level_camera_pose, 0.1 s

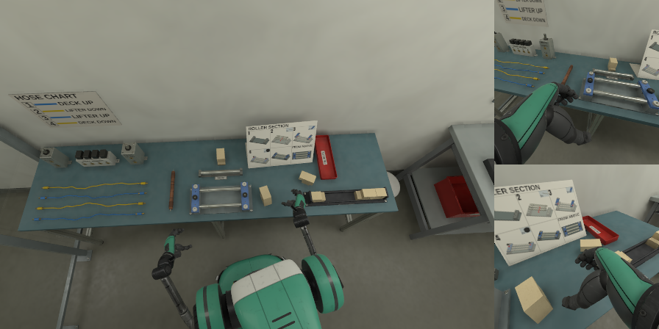R 243 1375 418, -45 80 40, 67 1 75, 76, tips 15 1 125, 21 92 125, 4 92 125, -13 93 121, -28 94 107. L -299 1320 186, 52 79 33, 54 -1 -84, 76, tips 15 -1 125, 21 -92 126, 4 -93 125, -12 -93 122, -28 -94 107. Base. Camera 1511, 1 91 41, 100 -1 0
R561844355455580540567501575076t500500500i500500500m500500500r500500500l500500500 L425830297552579533554499416076t500500500i500500500m500500500r500500500l500500500 B500500500

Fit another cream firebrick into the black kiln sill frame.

R550844353463580547579500562076
